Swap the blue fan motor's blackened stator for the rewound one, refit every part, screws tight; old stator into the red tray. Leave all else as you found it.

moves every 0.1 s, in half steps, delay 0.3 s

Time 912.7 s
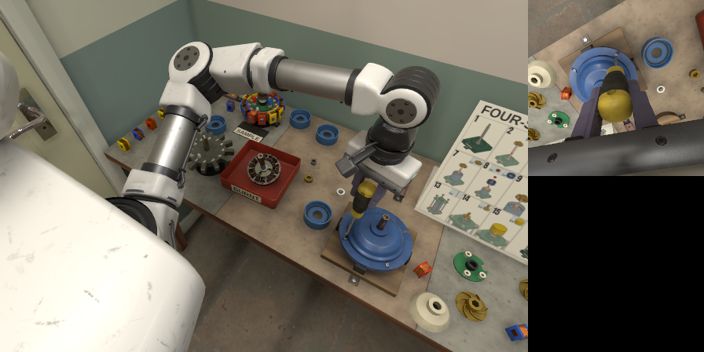C551 R546625331500600500417500555030e467581373

R498498500502380502500e500500500
R496500500502380502500e498496498
R498500500500380500500e500504502
R498500500500380500500e498502502
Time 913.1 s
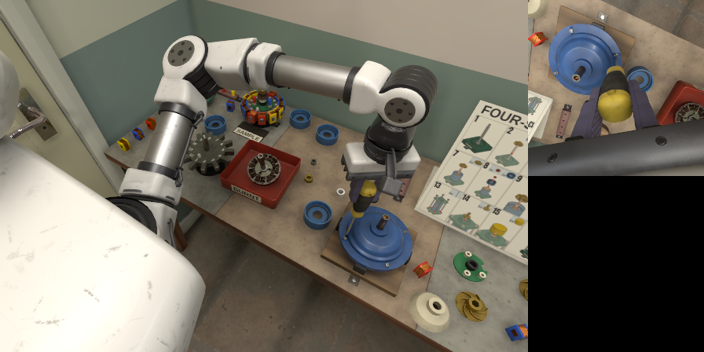C551 R546625332500600500407500463030e466580373

R498500498500380500500e498500500
R498500498502380500500e500500500
R498500498502382500500e498494498
R500500498500382500500e502502500
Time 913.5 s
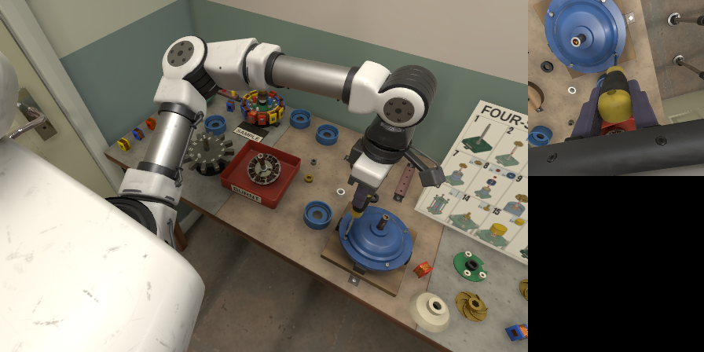C551 R546625331500600499457499410030e466580373

R500500498500380500500e500498498
R500500498500380500500e502502500
R500498498502380502500e506508502
R500500498502380502500e504502500
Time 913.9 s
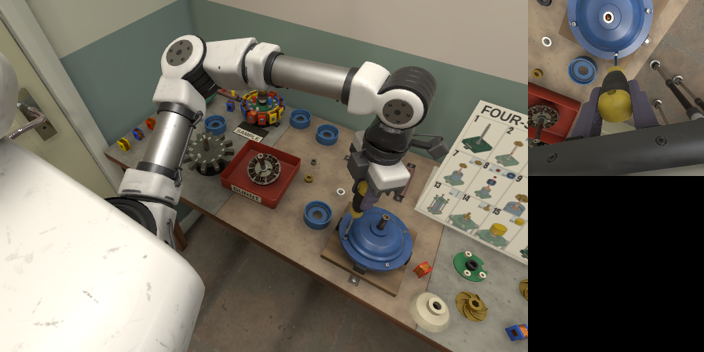C551 R545625331500600500549500413030e466580373

R502500498502380500500e504502500
R502502498502388500500e498492498
R502510498500428500500
R500516500500480500500
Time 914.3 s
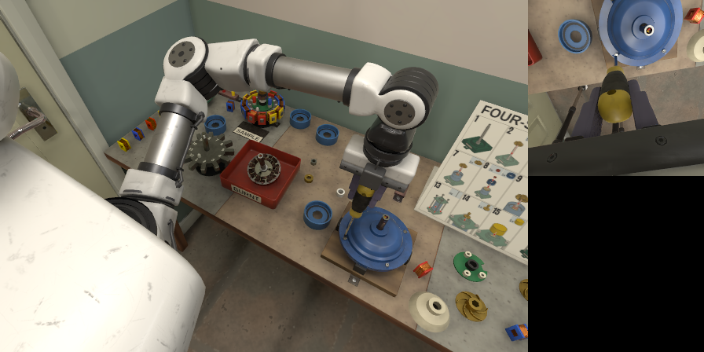C551 R546625331500600500595500470030e466581373

R498512500500542500500
R498506502498590500500
R498506502498616502500e511538513
R498506502500622502500
